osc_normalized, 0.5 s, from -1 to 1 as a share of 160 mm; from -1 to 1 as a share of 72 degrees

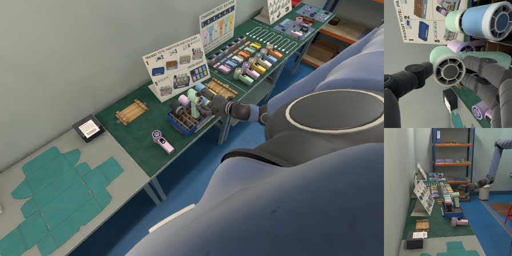R 578 -502 1008, 91 13 -40, -41 8 -91, 42, tips 0 -32 176, 15 32 178, -15 31 177. Base. Camera 106 -57 1721, 43 -35 -83, -64 -77 0

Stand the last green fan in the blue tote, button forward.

[-0.004, -0.020, -0.012, -0.001, -0.012, 0.001, 0.65, 0.000, 0.000, 0.000, 0.000, 0.000, 0.000, 0.000, 0.000, 0.000, 0.000, 0.000, 0.000]
